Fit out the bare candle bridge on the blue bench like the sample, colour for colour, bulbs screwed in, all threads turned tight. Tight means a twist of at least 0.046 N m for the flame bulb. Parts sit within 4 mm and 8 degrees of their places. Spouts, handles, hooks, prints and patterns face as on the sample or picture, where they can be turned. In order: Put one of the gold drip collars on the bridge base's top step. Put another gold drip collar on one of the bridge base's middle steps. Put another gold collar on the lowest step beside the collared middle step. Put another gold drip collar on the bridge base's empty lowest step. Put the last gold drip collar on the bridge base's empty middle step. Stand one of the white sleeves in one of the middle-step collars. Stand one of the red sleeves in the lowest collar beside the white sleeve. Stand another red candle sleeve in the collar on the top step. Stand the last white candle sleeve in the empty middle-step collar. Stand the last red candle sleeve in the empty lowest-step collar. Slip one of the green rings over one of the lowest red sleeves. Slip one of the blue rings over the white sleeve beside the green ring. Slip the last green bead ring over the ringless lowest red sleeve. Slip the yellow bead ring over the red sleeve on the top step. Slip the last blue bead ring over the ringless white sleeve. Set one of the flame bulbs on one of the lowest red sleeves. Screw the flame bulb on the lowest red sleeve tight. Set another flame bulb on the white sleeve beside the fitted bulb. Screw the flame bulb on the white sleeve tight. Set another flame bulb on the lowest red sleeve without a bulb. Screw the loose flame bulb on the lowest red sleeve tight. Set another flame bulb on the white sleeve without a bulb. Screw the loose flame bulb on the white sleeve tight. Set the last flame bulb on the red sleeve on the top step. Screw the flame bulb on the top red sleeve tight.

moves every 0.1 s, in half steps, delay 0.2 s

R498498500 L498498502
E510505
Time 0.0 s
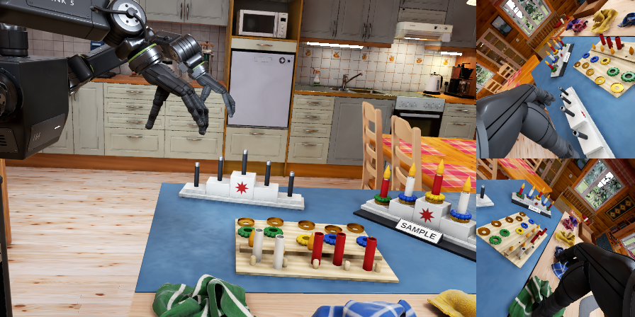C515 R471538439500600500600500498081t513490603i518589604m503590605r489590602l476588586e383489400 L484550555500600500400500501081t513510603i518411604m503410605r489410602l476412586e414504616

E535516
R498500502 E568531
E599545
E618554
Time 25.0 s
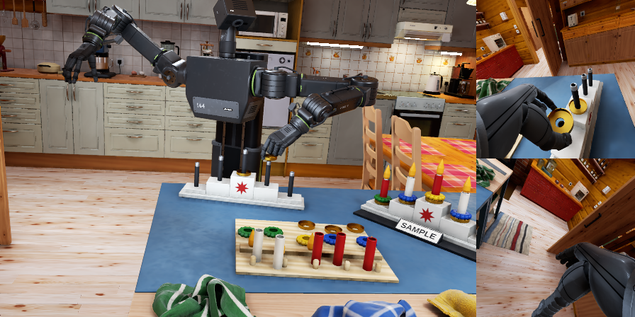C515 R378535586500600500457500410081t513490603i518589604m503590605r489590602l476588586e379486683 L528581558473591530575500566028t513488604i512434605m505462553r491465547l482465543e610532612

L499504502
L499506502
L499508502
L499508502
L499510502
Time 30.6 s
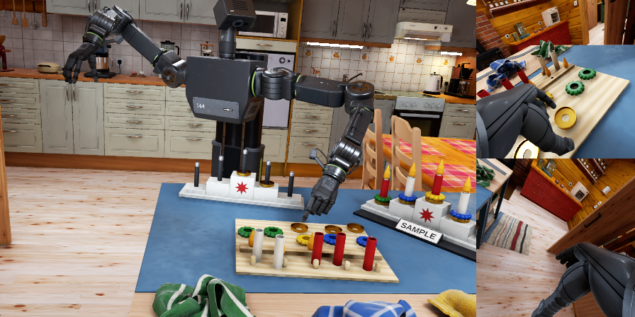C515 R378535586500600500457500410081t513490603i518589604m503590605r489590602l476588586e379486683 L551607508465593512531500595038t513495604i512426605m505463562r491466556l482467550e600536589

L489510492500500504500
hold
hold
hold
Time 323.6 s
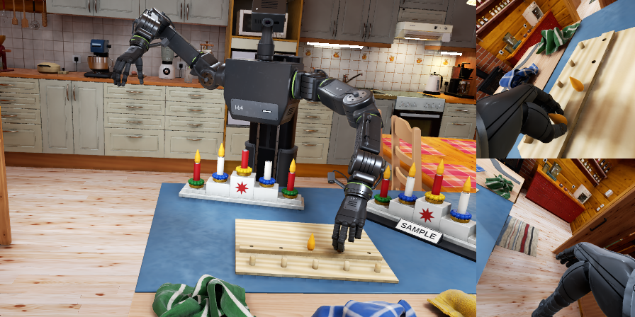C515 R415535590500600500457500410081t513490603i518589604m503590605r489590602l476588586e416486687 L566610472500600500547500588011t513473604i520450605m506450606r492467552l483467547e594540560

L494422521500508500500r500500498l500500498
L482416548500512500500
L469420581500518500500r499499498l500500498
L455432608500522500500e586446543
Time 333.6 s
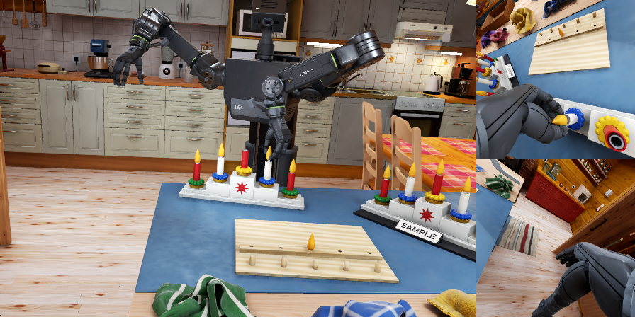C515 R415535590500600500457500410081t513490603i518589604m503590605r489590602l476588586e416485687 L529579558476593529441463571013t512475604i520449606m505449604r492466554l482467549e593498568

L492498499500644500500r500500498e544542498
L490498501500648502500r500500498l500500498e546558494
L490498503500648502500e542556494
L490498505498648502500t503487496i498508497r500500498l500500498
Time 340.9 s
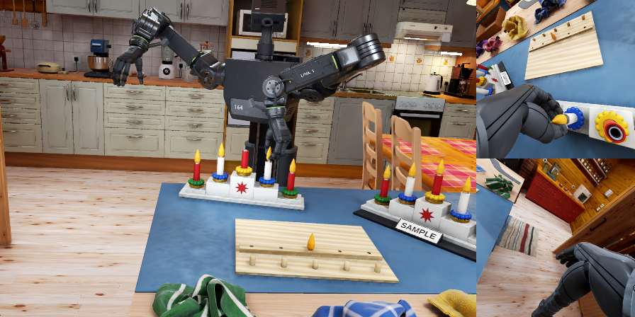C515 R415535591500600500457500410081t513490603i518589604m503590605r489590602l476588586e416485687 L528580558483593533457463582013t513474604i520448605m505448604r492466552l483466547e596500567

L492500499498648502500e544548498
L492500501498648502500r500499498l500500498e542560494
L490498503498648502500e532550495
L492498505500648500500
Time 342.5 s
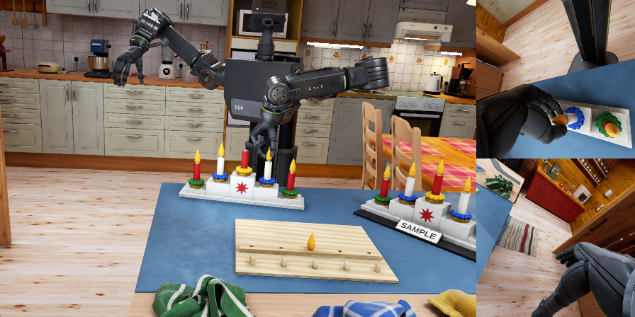C515 R415535590500600500457500410081t513490603i518589604m503590605r489590602l476588586e416485687 L527580559520593469550463422013t513474604i520448605m505449604r492464547l482465543e599515563

L510498505500648498500e454442506
L510498503500646498500e457440510
L510498501500630498500e467454509
L510498501500608498500e478472506
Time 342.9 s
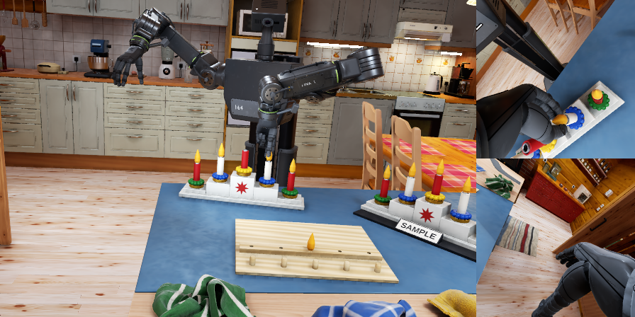C515 R415535590500600500457500410081t513490603i518589604m503590605r489590602l476588586e416485687 L528580559491593463479462410013t513474604i520448605m505449604r492464547l482465543e593507563

L506498501500572498500
hold
hold
Lt499489497
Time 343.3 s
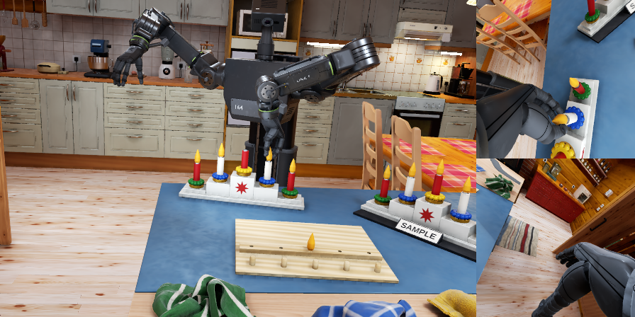C515 R415535590500600500457500410081t513490603i518589604m503590605r489590602l476588586e416485687 L528580559471593476429463440013t513474604i520447605m505449604r492464547l482465543e589502564

hold
hold
L502500504498494498500t500491498i499504499
L502500504498486498500t500497499i500501499m500501499
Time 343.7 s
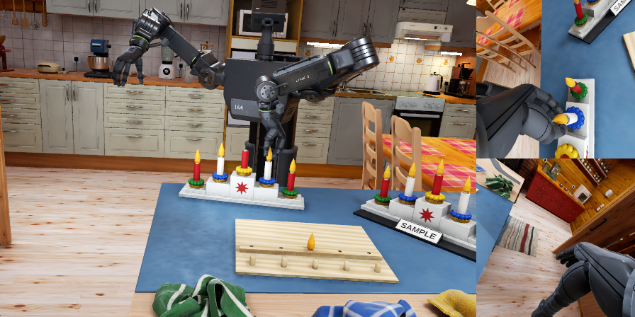C515 R415535590500600500457500410081t513490603i518589604m503590605r489590602l476588586e416485687 L528580559470593478426463444013t513474604i520447605m505449604r492464547l482465543e589502564

L502500506500476500500t500501500i500499500m500499500
L501498506500462500500t500501500i500498500m500498500
L498498504500442500500t500501500i500498501m500497501e500498502
L496498504500418500500t500502499i500497500m500497500
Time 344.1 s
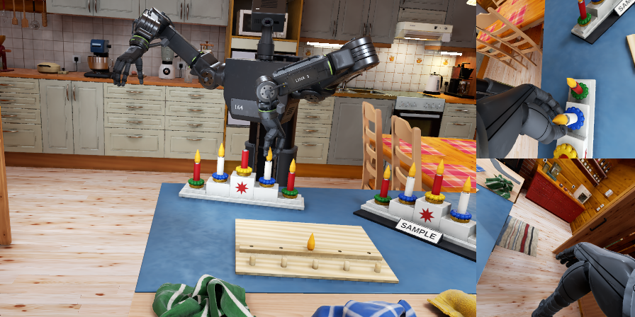C515 R415535590500600500457500410081t513490603i518589604m503590605r489590602l476588586e416485687 L528580559472593476429463440015t513475604i520447605m505449604r492464547l482465543e589502564

L494500502500390500500t500505499i500495500m500494500r500500501l500500501e502492504
L494500502500366500500t500505500i500495500m500494501r500501504l501502502
L492500501500350500500m500495501r500501503l500501504e526516500
L492498501500344500500m500497501r500501506l500501503e540538497
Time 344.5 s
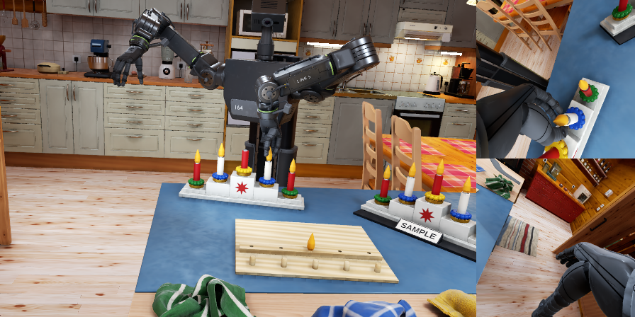C515 R415535591500600500457500410081t513490603i518589604m503590605r489590602l476588586e416486687 L528580559483593467457463418021t513478604i520444605m505445604r492464548l482465543e589502565

L492498497500340500500e548550496
L494498495500340500500r500501504l500500503e548542500
L495500492500338502500r500500502e547536504
L497500492500338502500e541520509
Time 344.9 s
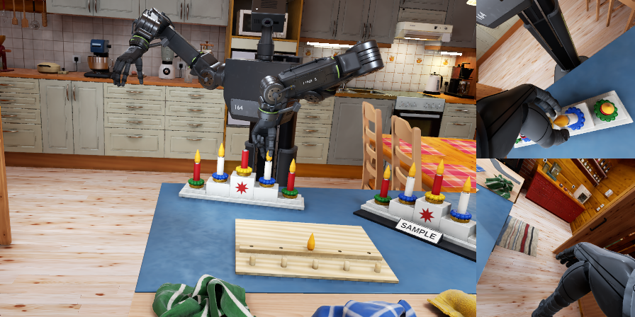C515 R415535590500600500457500410081t513490603i518589604m503590605r489590602l476588586e416486687 L527580559517593466539462416029t513482604i520440605m505440605r492466554l482467547e596507565

L497498492500338502500l501500502e541516511
L499498492500338502500e531506511
L501498492500338502500e527514508
L505498492500338502500e521504508
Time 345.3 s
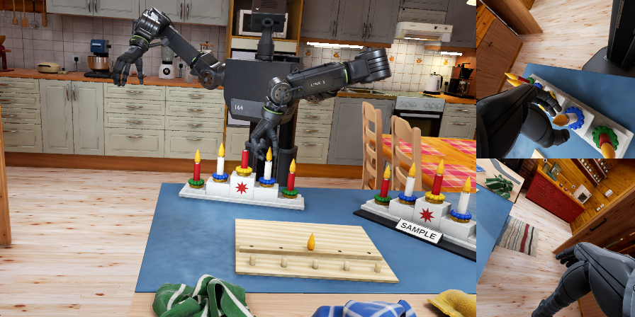C515 R415535590500600500457500410081t513490603i518589604m503590605r489590602l476588586e416485687 L527580558537592490589462476030t513482604i520440605m505440605r492466555l482467549e602510566

L505498494500338502500
L507498493498338502500
L510498495498338502500e488482501
L510500497498338502500e476478498
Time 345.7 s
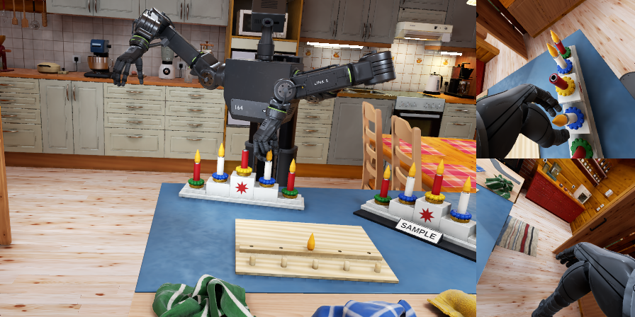C515 R415535590500600500457500410081t513490603i518589604m503590605r489590602l476588586e416485687 L528580558533592518581462544030t513482604i520440605m505440605r492466555l482467550e604510567

L510498499498338500500e468466497
L512498503498338500500e459466495
L510498505498338500500e451460496
L511498507498340500500e446452501
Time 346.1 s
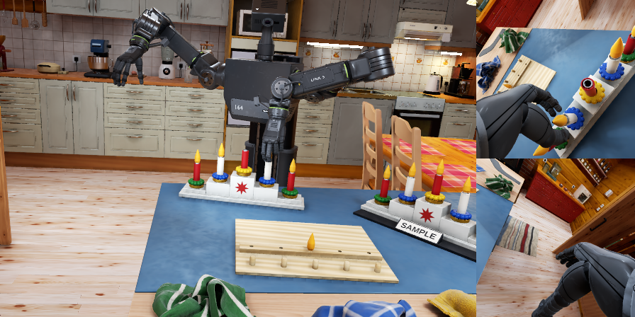C515 R415535590500600500457500410081t513490603i518589604m503590605r489590602l476588586e416485687 L528580558508593537520462590030t513482604i520440605m505440605r492466555l482467550e602507567

L509500507498358498500e446458501
L508498505500384498500e448454506
L506498505500422498500e462464507
hold
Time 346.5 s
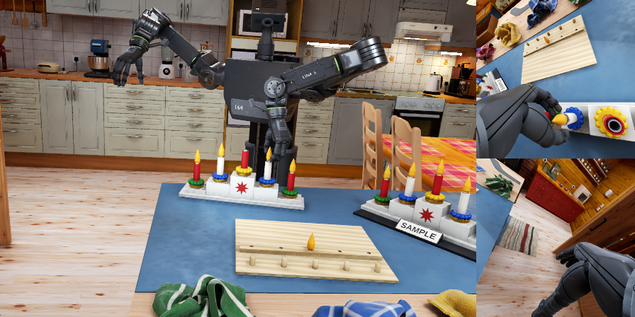C515 R415535590500600500457500410081t513490603i518589604m503590605r489590602l476588586e416485687 L529580558477593530445462575030t513482604i520440605m505440605r492466555l482467550e595500567

L502498502
hold
hold
hold
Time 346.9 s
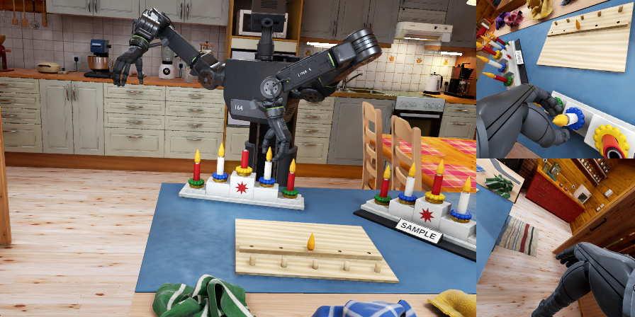C515 R415535591500600500457500410081t513490603i518589604m503590605r489590602l476588586e416485687 L529580558469593521424463553030t513482604i520440605m505440605r492466555l482467550e591496568

L500500502500506500500t500497500i500503500m500503500
L500500502500512500500t500492500i500509500m500508500
L500500500500516500500t500488500i500511500m500512500
L502498500500518500500t500497500i500502500m500501500
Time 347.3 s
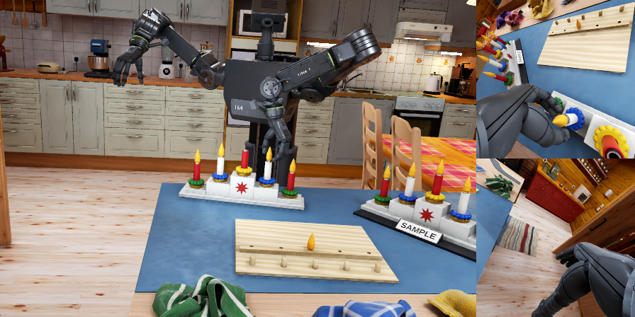C515 R415535590500600500457500410081t513490603i518589604m503590605r489590602l476588586e416486687 L529580558470593521424463553027t513481604i520441605m505441605r492466555l482467550e591496568

L502498500500522500500t501493498i499503499m500502499r500500499l500500499
L502500500500526500500t501489496i499504498m500502498r500500497l500500498
L500500498500544502500
L500500496500566502500t501492498m500502499l500500498e518506502
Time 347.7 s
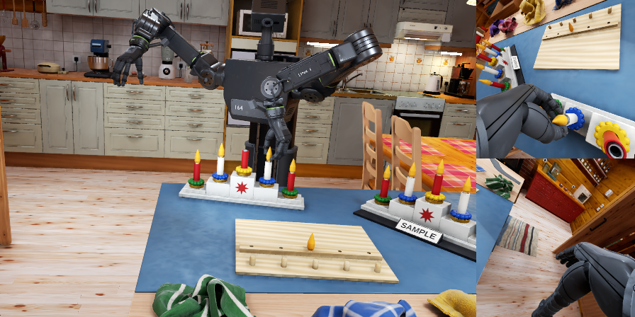C515 R415535591500600500457500410081t513490603i518589604m503590605r489590602l476588586e416486687 L529580558472593524430463561016t513475604i520447605m505447605r492466555l482467550e591496568

L498500496500596502500t500494498i499503499r500500498l500500498
L496500496500620500500t501493498r500500498
L494498497498636500500t501492498i499503499r500500498l501500498e544538498
L492498497498644500500t501490497i500504499m500503499r500500498
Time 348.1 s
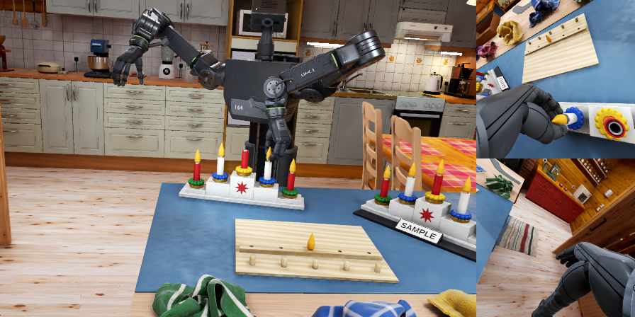C515 R415535591500600500457500410081t513490603i518589604m503590605r489590602l476588586e416485687 L529580558485593535464462585014t512474604i520447605m505448604r492466552l482467547e595498568

L492498499498648502500t501489497i500505499r499500498l500499498e546562494
L492500501500648502500r499500498l500500498
L490500503500648502500t502488496i499506498m500505498r500499498e536560493
L490500505500648500500r500499498l500499498e523550492
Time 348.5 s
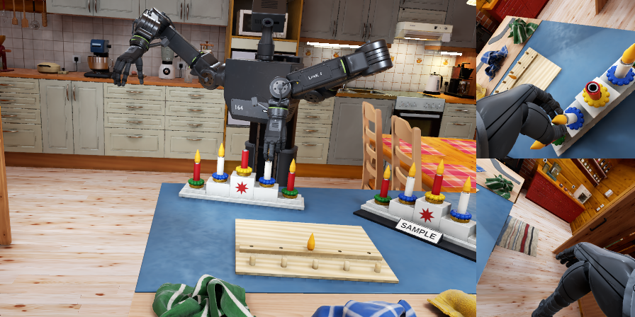C515 R415535590500600500457500410081t513490603i518589604m503590605r489590602l476588586e416485687 L528580558514593535534462586014t512474604i520448605m505448604r492466549l482466545e602506568

L493498507498648502500l500499499e511540493
L493498509498650502500t502487496r500499499e501528492
L495498510500650502500e489522489
L497498512500650502500e483520487
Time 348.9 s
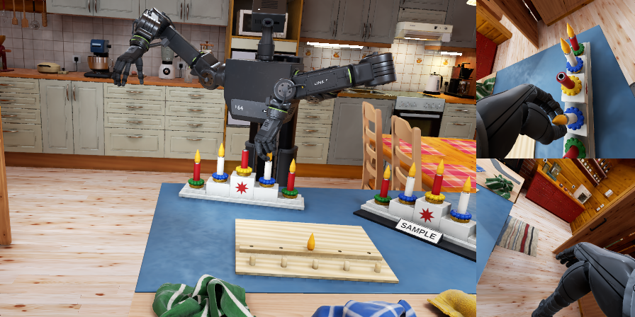C515 R415535590500600500457500410081t513490603i518589604m503590605r489590602l476588586e416486687 L528580558533593518581462544013t512475604i520448605m505449604r492465547l482465543e605511567

L497498512500650500500e481516486
L499500512500650500500e473510484
L501498512500648500500e469506485
L503498512500648500500e467504485
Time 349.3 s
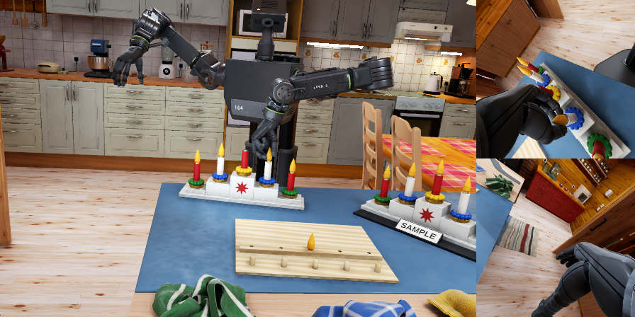C515 R415535590500600500457500410081t513490603i518589604m503590605r489590602l476588586e416486687 L527580558536593489588462472013t513474604i520448605m505449604r492465547l482465543e603515565

L505498512500650500500e461490487
L507498511502650500500e461468493
L509498509500650500500e452450498
L511498507500650498500e454444502
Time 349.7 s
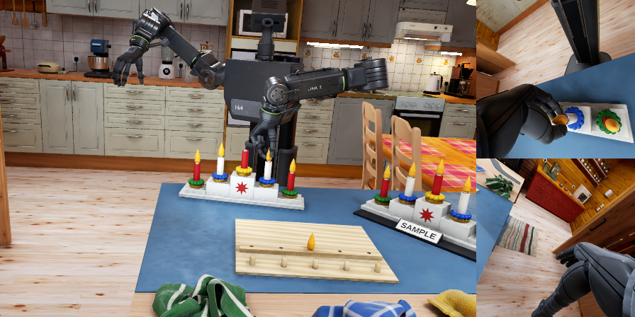C515 R415535590500600500457500410081t513490603i518589604m503590605r489590602l476588586e416485687 L527580559517593467542462418013t513475604i520448605m505449604r492465547l482465543e599515563

L512498505500650498500e454442506
L512498503500646498500e459442509
L510498501500630498500e469458509
L510498499500606498500e477466508
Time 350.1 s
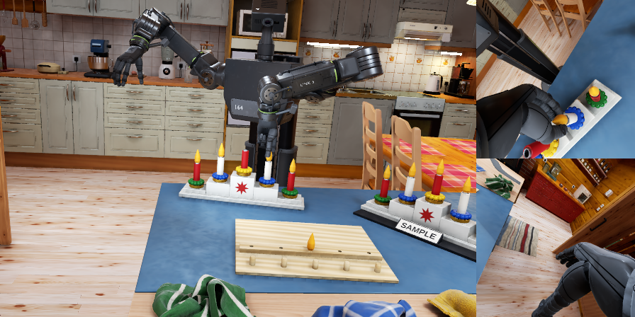C515 R415535590500600500457500410081t513490603i518589604m503590605r489590602l476588586e416485687 L528580559488593465470462412013t514475604i520448605m505450604r492465547l482465543e593508563

L506498501500572498500e484478505
L506498501
hold
hold
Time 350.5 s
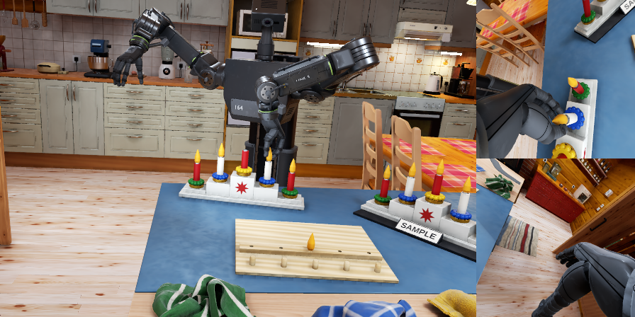C515 R415535590500600500457500410081t513490603i518589604m503590605r489590602l476588586e416485687 L528580559471593476429463440013t514474604i520448605m505450604r492465547l482465543e589502564

hold
hold
L502498504498494500500t499490498i499504499m500503499
L502498504498486500500t500497500i500501500m500501500
L502498504498474500500t500501500i500499500m500499500
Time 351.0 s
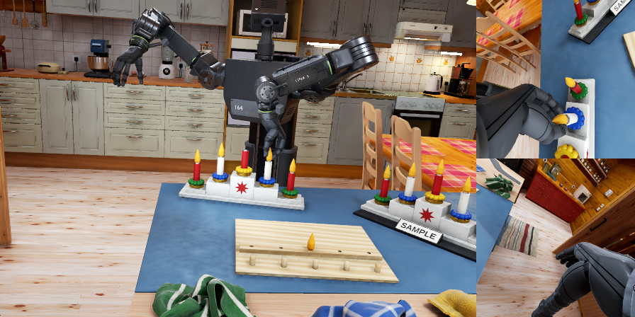C515 R415535590500600500457500410081t513490603i518589604m503590605r489590602l476588586e416485687 L528580559471593478426463444013t514474604i520448605m505450604r492465547l482465543e588501565

L500500504500462500500i500499500m500498500
L498500504500442500500t500502499i500498500m500497500e498498500
L496500504500420500500t500502499i500497500m500497500
L494498502500390500500t500505500i500494500m500494500r500500501l500500501e502492504
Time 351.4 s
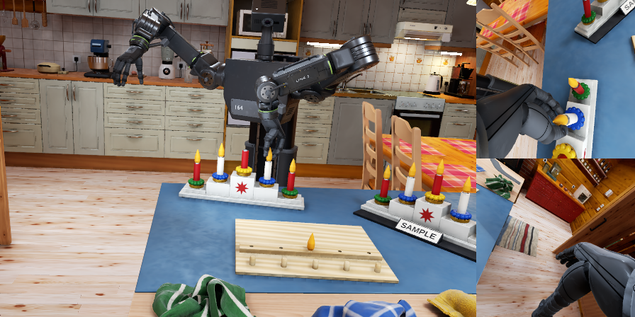C515 R415535590500600500457500410081t513490603i518589604m503590605r489590602l476588586e416485687 L528580559473593474433463436016t513476605i520447605m505449604r492465547l482465543e589501565

L492498503500366500500m500494501r500502503l500501503
L492498501500352500500i500496500m500494501r500501505e528524498
L492500499500344500500l500501505e542544494
L494500497500342500500r500500502e554552495
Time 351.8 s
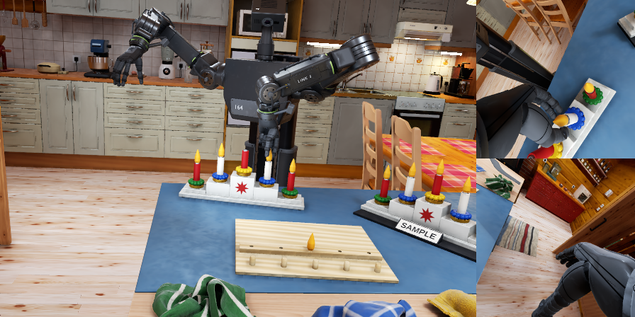C515 R415535590500600500457500410081t513490603i518589604m503590605r489590602l476588586e416485687 L528580559489593464473463411025t513480604i520442605m505443604r492465548l482466544e589500565

L494500495500340500500r500500502l501501503e552546500
L496498494500340502500t499500500l500500501
L496498494500340502500r500500502l500500501e543524508
L497498492500340502500l500500501
